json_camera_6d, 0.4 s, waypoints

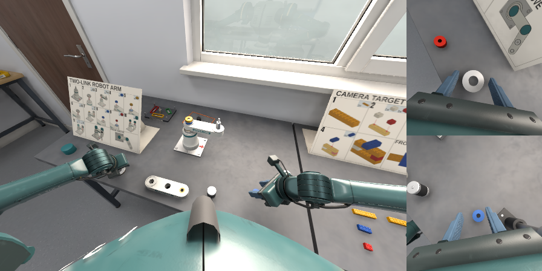R 199 195 520, -28 35 90, 79 -44 42, 51. L -366 141 611, -27 31 91, 84 -39 38, 68. Base. Head 0 45. Camera 553, 0 -71 -71
{"right": {"position": [0.199, 0.195, 0.520], "rotation": [-0.539, -0.828, 0.152, 0.794, -0.441, 0.418], "gripper": 0.051}, "left": {"position": [-0.366, 0.141, 0.611], "rotation": [-0.469, -0.870, 0.154, 0.841, -0.387, 0.378], "gripper": 0.068}, "base": [0.000, 0.000, 0.000], "head": [0.001, 0.787]}

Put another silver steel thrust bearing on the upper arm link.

{"right": {"position": [0.199, 0.194, 0.520], "rotation": [-0.539, -0.828, 0.152, 0.795, -0.441, 0.418], "gripper": 0.051}, "left": {"position": [-0.366, 0.143, 0.614], "rotation": [-0.469, -0.867, 0.165, 0.844, -0.386, 0.373], "gripper": 0.039}, "base": [0.000, 0.000, 0.001], "head": [-0.007, 0.783]}
